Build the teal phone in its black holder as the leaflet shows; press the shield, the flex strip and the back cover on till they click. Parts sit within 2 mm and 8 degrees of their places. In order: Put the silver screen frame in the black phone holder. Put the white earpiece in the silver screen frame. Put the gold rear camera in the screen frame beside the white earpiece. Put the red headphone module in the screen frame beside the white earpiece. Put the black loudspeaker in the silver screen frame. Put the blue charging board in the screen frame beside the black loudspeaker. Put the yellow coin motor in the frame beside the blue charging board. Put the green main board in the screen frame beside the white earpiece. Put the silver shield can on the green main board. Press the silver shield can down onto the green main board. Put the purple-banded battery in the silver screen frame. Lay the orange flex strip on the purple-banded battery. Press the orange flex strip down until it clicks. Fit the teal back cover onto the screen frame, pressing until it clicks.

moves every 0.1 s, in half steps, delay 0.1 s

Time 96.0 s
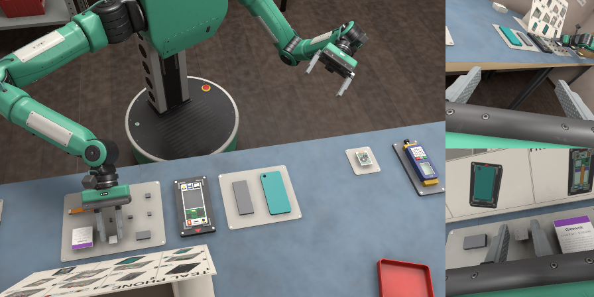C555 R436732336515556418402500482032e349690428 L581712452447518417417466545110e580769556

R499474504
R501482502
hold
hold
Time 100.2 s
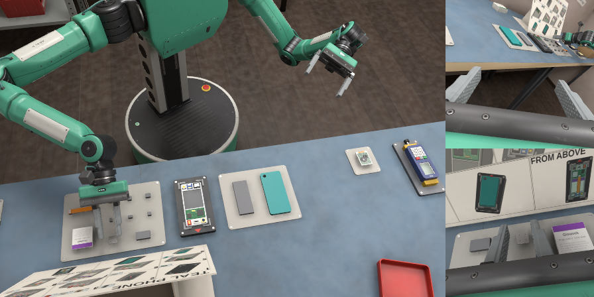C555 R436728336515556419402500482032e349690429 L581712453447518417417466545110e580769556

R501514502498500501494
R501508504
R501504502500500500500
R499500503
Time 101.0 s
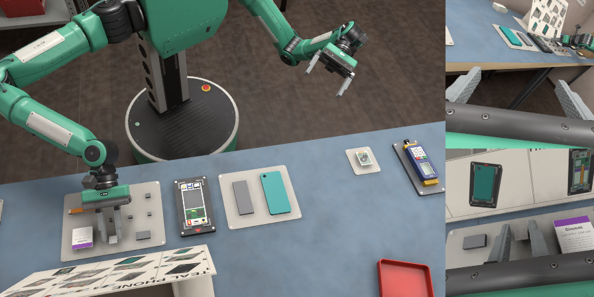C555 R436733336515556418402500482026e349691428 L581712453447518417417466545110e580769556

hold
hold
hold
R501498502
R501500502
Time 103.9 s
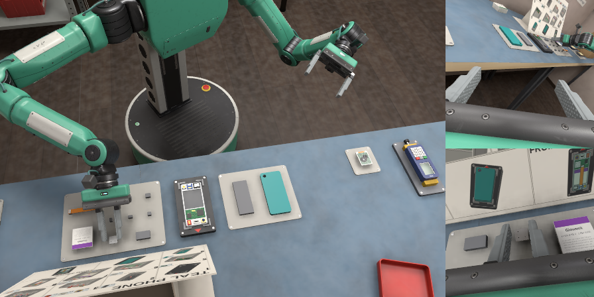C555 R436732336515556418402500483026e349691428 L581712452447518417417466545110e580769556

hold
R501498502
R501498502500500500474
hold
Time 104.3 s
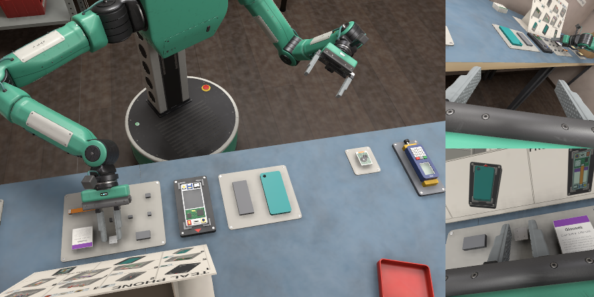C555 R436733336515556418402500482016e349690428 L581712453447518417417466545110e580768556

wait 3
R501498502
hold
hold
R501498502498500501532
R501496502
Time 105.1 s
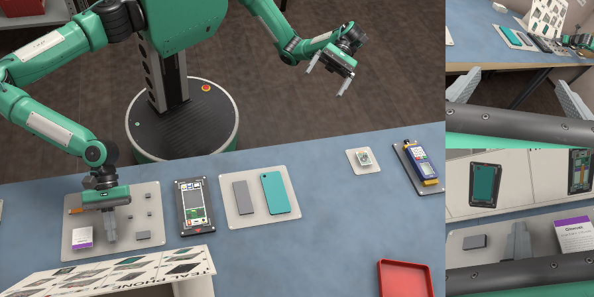C555 R436733336515556418402500482000e349690428 L581712453447518417417466545110e580768556

hold
hold
hold
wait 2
R499486504
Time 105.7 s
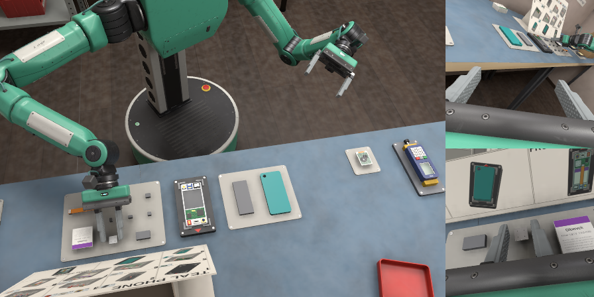C555 R436733336515556418402500482032e349690428 L581712453447518417417466545110e580768556

R499478504
R499472504
R501474502
R501484502
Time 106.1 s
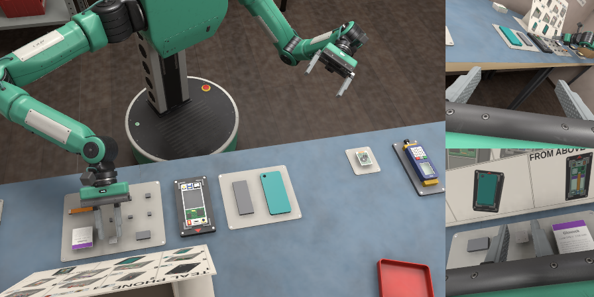C555 R436728336515555418402500482032e349690429 L581712453447518417417466545110e580768556

hold
hold
R501508502
R501520502
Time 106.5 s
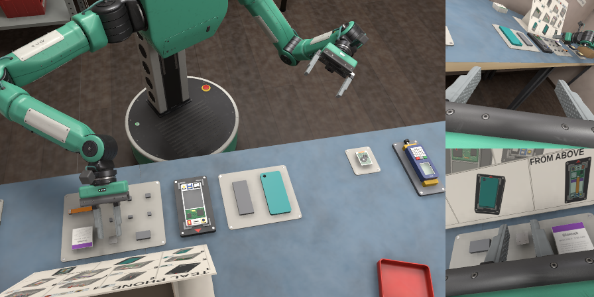C555 R436728336515555418402500482032e349689429 L581712453447518417417466545110e580768556

R501522502
R501514502499500498494
R501506504
R499502504
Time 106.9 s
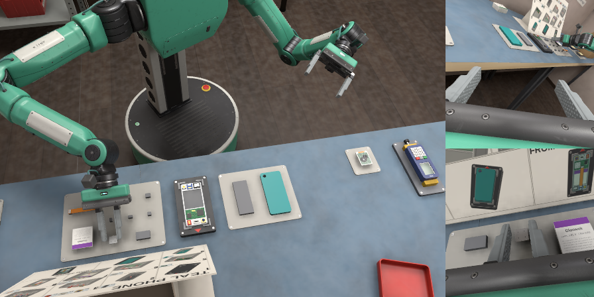C555 R436732336515555418402501482026e349690428 L581712452447518417417466545110e580768556

R499500503
hold
hold
R501496502500500500474
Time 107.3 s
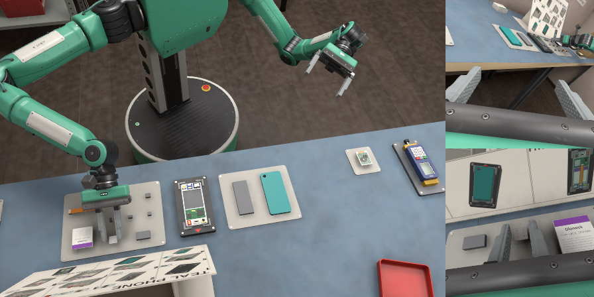C555 R436733336515555418402501482026e349690429 L581712453447518417417466545110e580768556

hold
hold
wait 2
R501498504
R501500504
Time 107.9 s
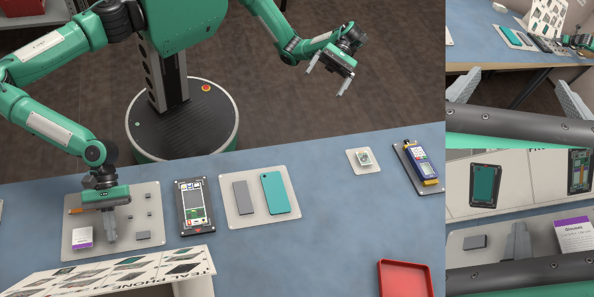C555 R436732336515555418402501482000e349690428 L581712453447518417417466545110e580768556

hold
hold
R499498503500500500532
R499496503
hold
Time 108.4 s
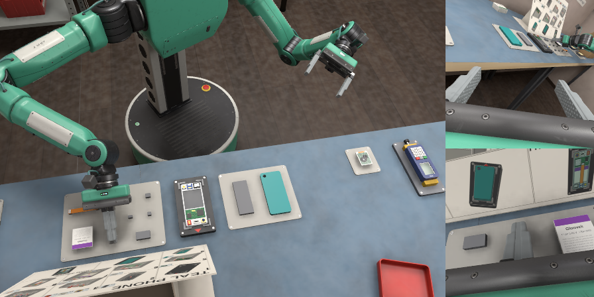C555 R436733336515555418402501482001e349690429 L581712453447518417417466545110e580768556

hold
hold
R501496502
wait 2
R501488502
R501478502
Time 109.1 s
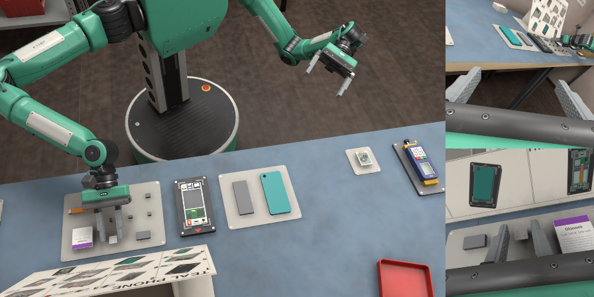C555 R436733336515555418402501482032e349690429 L581712453447518417417466545110e580768556

R499472504
R499474504
R501482502
hold
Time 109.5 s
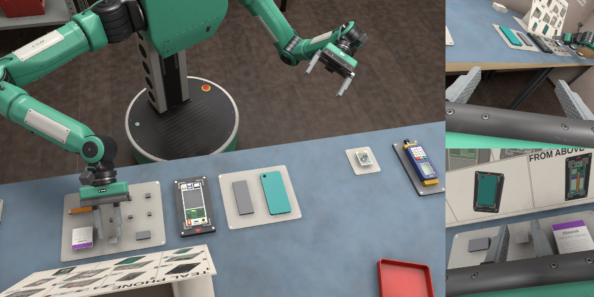C555 R436728336515555418402501482032e348690429 L581712453447518417417466545110e580768556

hold
hold
R501508502
R501520502501500502500
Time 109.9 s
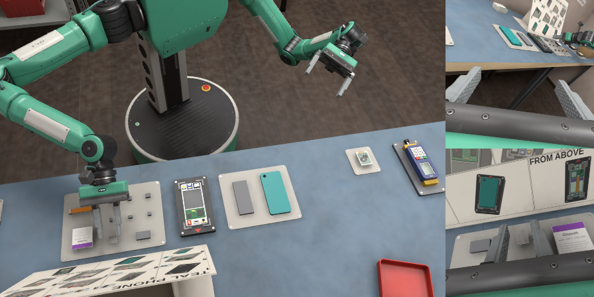C555 R436728336515555418402501482032e349690429 L581712453447518417417466545110e580768556

R501522502
R501514502500500500494
R501506502
R499502503
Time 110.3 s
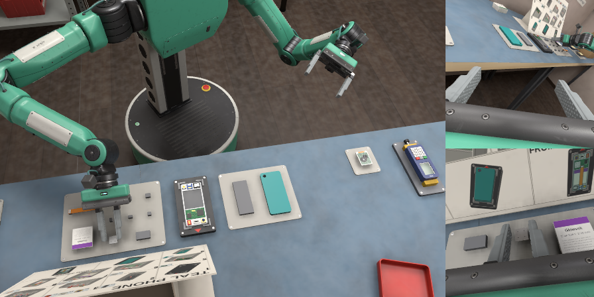C555 R436732336515556418402500482026e349690428 L581712452447518417417466545110e580768556

hold
hold
R501496504500500500474
hold
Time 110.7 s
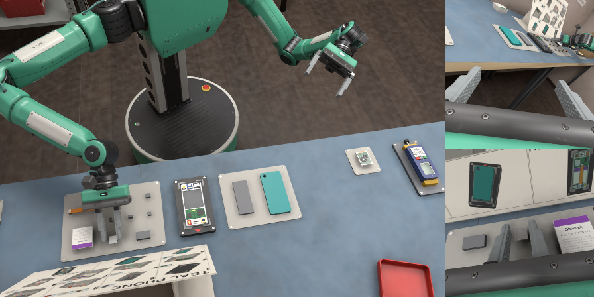C555 R436733336515556418402500482016e349690428 L581712453447518417417466545110e580768556

hold
R501498502
hold
hold
R501498502
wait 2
R499498503500500500532
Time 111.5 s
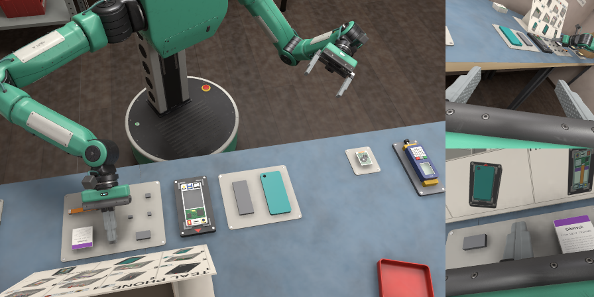C555 R436733336515556418402500482000e349690428 L581712453447518417417466545110e580768556

R499496503
hold
hold
hold
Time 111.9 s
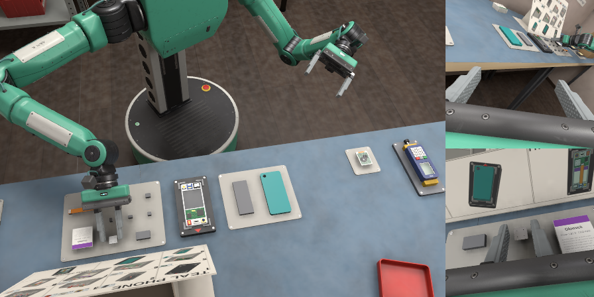C555 R436733336515556418402500482032e349690428 L581712453447518417417466545110e580768556

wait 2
R501488502
R501478504
R501472504
R501474502
R501484502
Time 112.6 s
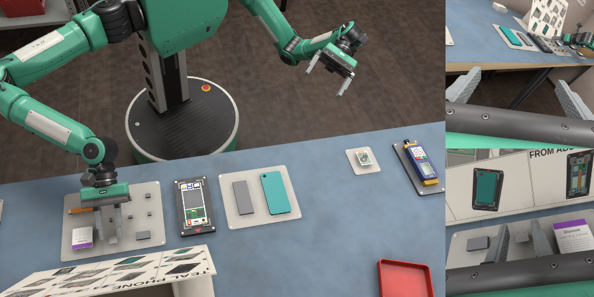C555 R436729336515556418402500482032e349690429 L581712453447518417417466545110e580768556

hold
hold
R499508503
R499518503
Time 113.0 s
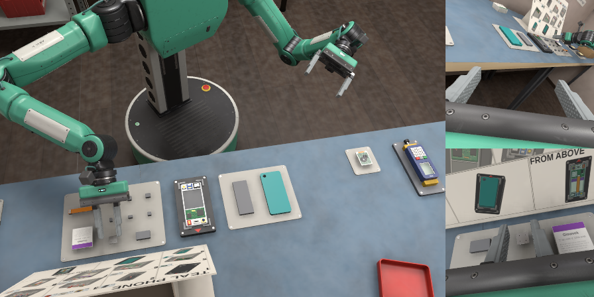C555 R436728336515556418402500482032e349690429 L581712453447518417417466545110e580768556

R501520502
R503514501500500500494
R501508502
hold
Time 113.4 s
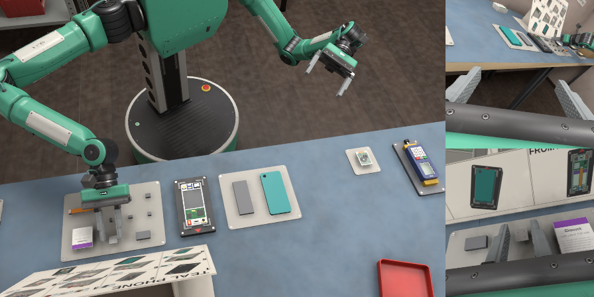C555 R436732336515556419402500482026e349691428 L581712452447518417417466545110e580768556

hold
R501498504498500501474
hold
hold
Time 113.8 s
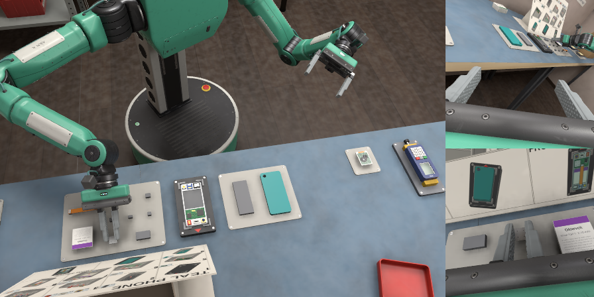C555 R436732336515556418402500482005e349691428 L581712453447518417417466545110e580768556

hold
hold
R501498502
hold
hold
R499498503
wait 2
R501496502500500500532
hold
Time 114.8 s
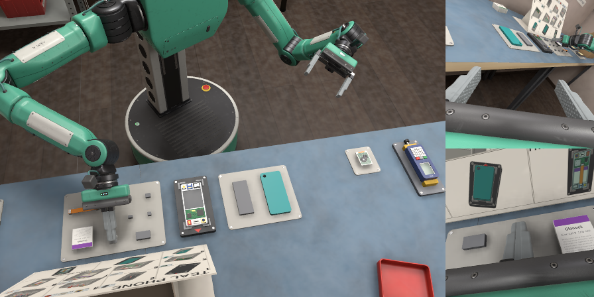C555 R436733336515555418402500482000e349691428 L581712453447518417417466545110e580768556

hold
hold
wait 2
R501486502
R499478503
